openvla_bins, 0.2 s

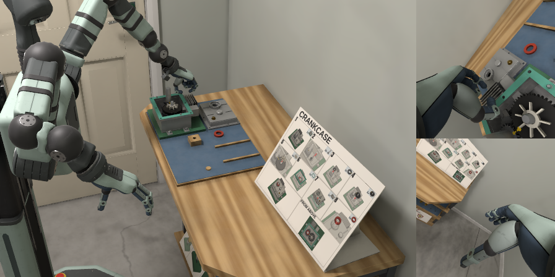R -175 142 1146, 0 81 59, 100 -3 5, 81, tips 13 -10 103, 18 89 104, 3 90 105, -11 90 102. L -85 -170 2045, -3 81 59, -94 17 -28, 12, tips 14 -22 90, 14 -57 92, 5 -37 62, -8 -34 55. Base. Camera 1190, 0 -81 -58

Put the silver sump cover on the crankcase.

128 128 128 128 128 128 255 128 128 128 128 128 128 128 128 128 128 128 128 128 112 116 128 128 128 38 128 128 128 128 128 128 128 128 128 128 128 128 128 128 128
